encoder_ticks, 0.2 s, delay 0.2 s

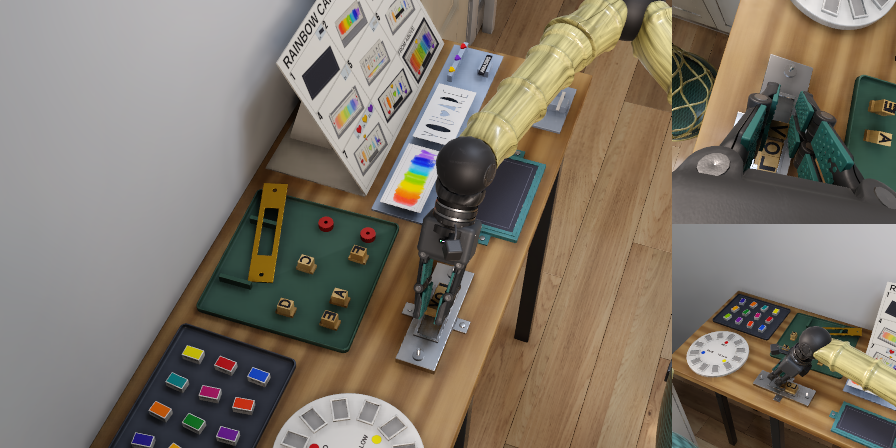R joints 99 37 91 123 106 61 -15, 553 88 60, -7 51 -86, 99 15 1, 21. Torso joints 475. Camera 130 1000 1472, 35 -53 -77, -86 -52 -3
3172,2470,3084,3449,3256,2744,1883,21,475

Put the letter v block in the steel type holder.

3163,2477,3081,3449,3257,2738,1874,13,475
